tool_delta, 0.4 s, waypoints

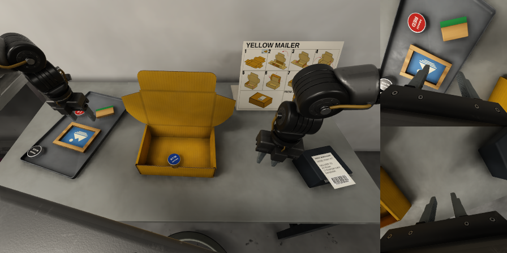R 246 508 263, 0 100 0, 97 0 -25, 35. L -420 517 455, 3 99 11, 100 -3 -5, 67. Base. Head 14 52. Camera 615, 0 78 62, 100 0 0

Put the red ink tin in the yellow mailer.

R500500500 L573430519506492443500 B500500500
